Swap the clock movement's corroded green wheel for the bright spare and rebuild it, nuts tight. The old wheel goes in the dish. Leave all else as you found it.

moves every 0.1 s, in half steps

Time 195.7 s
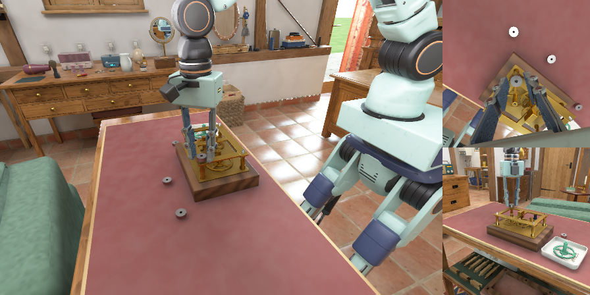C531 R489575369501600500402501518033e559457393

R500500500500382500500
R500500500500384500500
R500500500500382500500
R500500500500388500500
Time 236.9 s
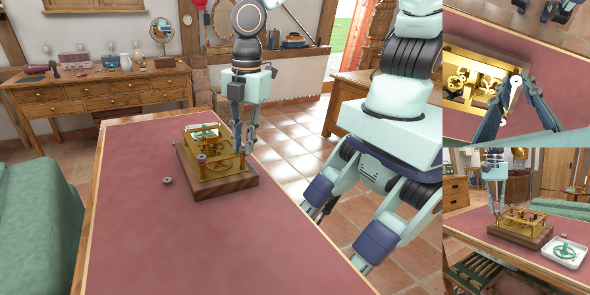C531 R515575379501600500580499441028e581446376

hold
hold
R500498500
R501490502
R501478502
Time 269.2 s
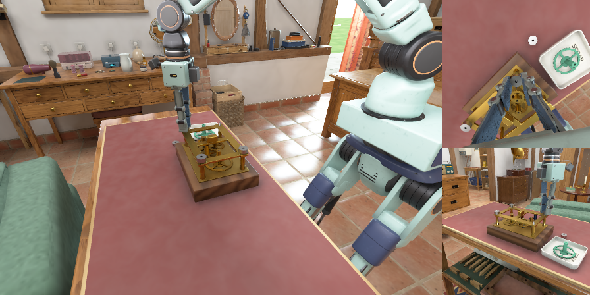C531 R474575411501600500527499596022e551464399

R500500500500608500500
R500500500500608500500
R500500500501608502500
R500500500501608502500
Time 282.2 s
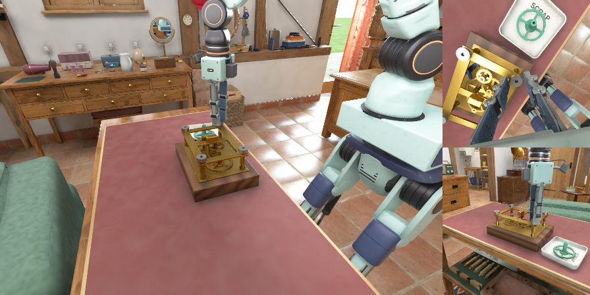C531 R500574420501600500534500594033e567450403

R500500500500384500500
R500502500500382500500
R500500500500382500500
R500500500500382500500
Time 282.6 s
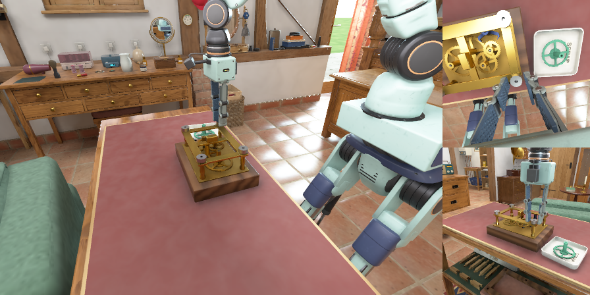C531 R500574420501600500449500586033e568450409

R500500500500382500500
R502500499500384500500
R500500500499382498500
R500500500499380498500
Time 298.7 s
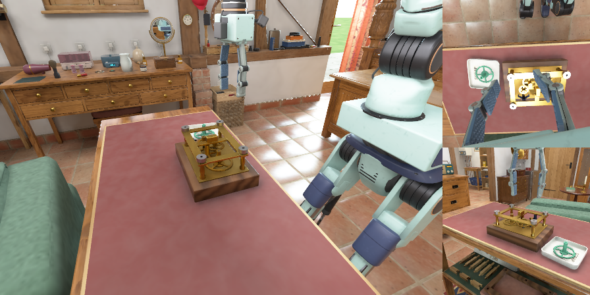C531 R510548418500600500553500415080e585442388

R504464500501500497540
R500486500499500498540
R498496501500500500530
hold
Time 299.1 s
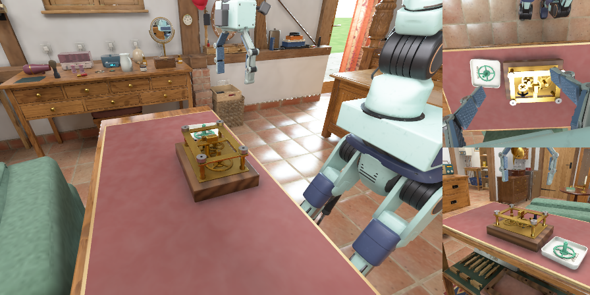C531 R510543419500600500553500415136e587441389

hold
hold
hold
hold
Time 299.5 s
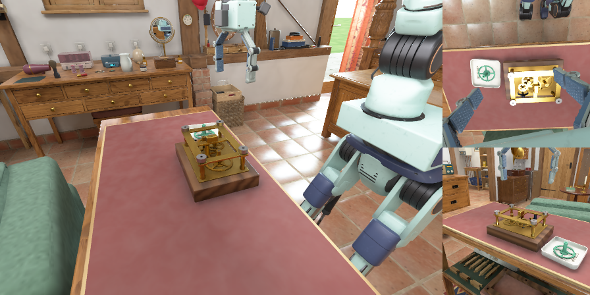C531 R510543419500600500553500415138e587441388

hold
hold
hold
hold
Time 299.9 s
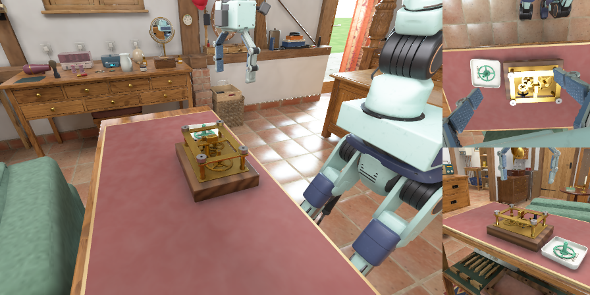C531 R510543419500600500553500415138e587441388

done
